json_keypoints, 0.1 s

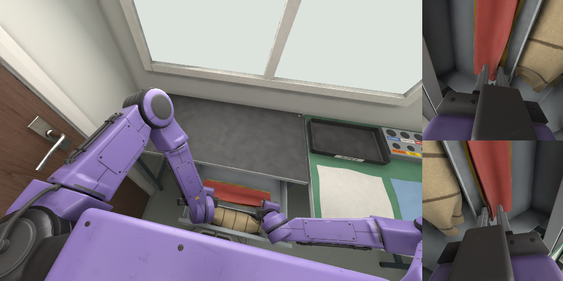R 309 -170 716, 47 -1 -88, 88 -1 47, 20. L 312 65 717, 47 -1 -88, -88 1 -47, 20. Base. Head 12 58. Camera 118 14 1476, 52 11 -85, 21 -98 0
{"right": {"points": [252.0, -168.9, 821.5, 291.0, -169.2, 706.3, 326.5, -169.8, 725.4]}, "left": {"points": [255.4, 65.7, 822.6, 294.3, 65.1, 707.3, 329.5, 64.7, 726.1]}, "base": [0.0, 0.0, 0.000], "head": [0.211, 1.013]}

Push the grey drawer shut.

{"right": {"points": [242.8, -168.9, 838.0, 279.2, -169.4, 721.5, 318.3, -170.0, 742.1]}, "left": {"points": [246.1, 66.7, 838.0, 281.7, 65.9, 721.3, 321.5, 65.5, 742.1]}, "base": [-0.1, 0.0, 0.000]}
